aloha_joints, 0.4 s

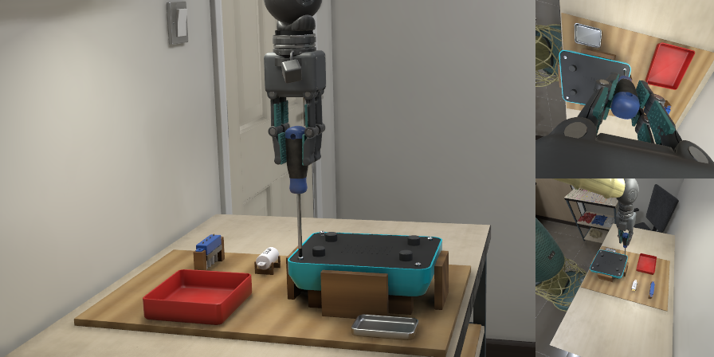R joints 153 -3 35 93 -14 -63 137, 683 100 1110, 0 1 -100, 99 -14 0, 31. Torso joints 526. Base. Camera 395 1362 1339, 25 -95 -20, -97 -25 -4
[2.672, -0.048, 0.606, 1.625, -0.249, -1.105, 2.390, 0.28, 0.526, 0.000, 0.000, 0.000]

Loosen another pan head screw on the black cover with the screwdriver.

[2.567, 0.071, 0.772, 1.620, -0.478, -1.169, 1.813, 0.00, 0.526, 0.000, 0.000, 0.000]
